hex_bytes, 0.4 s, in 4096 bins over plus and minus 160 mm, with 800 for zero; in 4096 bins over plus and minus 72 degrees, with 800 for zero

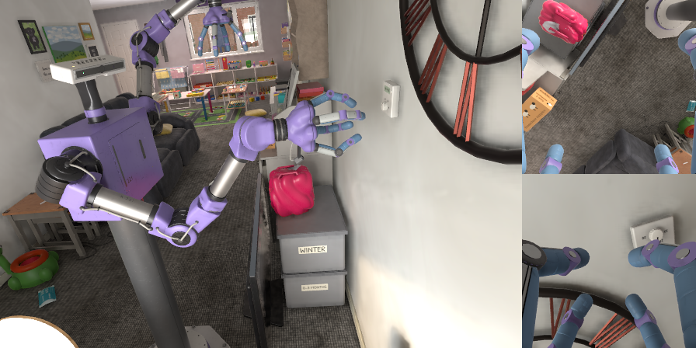R 215 264 811, 99 2 11, -3 -87 50, 70, tips 0 -45 179, 44 0 179, 0 45 179, -44 0 178. L -192 97 1565, 0 100 0, -15 0 -99, 195, tips 0 110 179, 110 0 179, 0 -110 179, -110 0 179. Camera 1655, -5 43 90, 99 12 0

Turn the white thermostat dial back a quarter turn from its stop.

7D97E87DA800800800A41800800800800800800800800800800800800800800800800800800000800800800800800800800800800800800800
